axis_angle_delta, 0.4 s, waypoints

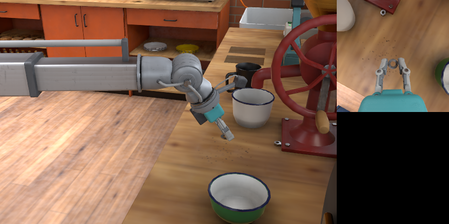R 503 865 79, 13 52 -84, 97 -25 0, 23. Camera 1121 357 520, -78 44 -44, 49 87 -1

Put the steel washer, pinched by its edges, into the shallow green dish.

position: 13.4 -6.4 -0.3; rotation: -0.25 0.08 -0.96 7.5; gripper: 2.1
